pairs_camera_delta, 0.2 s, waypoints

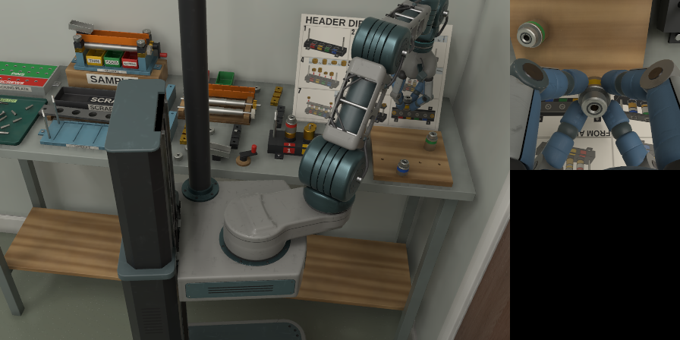R 405 -184 1500, -2 75 66, -62 -53 58, 24, tips 0 -22 156, 21 0 157, 0 21 157, -22 0 157. Base. Camera 963, 3 -76 -65

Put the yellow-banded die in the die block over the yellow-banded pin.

position x=-53 y=+1 z=-11 rotation rx=-0.2 ry=-0.3 rz=+0.3 grip=-15 thumb thumb_x=+0 thumb_y=+10 thumb_z=-5 index index_x=-17 index_y=+0 index_z=-8 middle middle_x=+0 middle_y=-17 middle_z=-9 ring ring_x=+17 ring_y=+0 ring_z=-8 | base forward=+0 left=+0 turn_left=+0.0
